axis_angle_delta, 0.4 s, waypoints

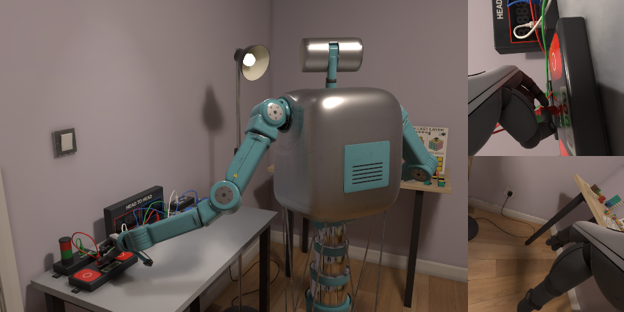R 366 -361 -13, 0 0 -100, 100 0 0, 96, tips 15 -12 123, 21 106 124, 4 106 125. L 178 798 42, 19 76 -62, -98 9 -18, 1, tips 14 -36 105, 18 -58 109, 6 -45 63. Base. Camera -1035 806 657, 90 -37 -23, -38 -92 -1

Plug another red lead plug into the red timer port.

right position: 0.0 0.1 0.1; rotation: -0.92 0.39 -0.02 0.1; thumb: 0.0 0.0 0.0
left position: 0.0 0.1 0.2; rotation: 0.05 1.00 0.00 10.4; gripper: 0.1; thumb: 0.5 -1.1 -0.6; index: 0.3 1.3 -0.8; middle: 0.0 0.0 -0.1
base: 0.0 0.0 0.0
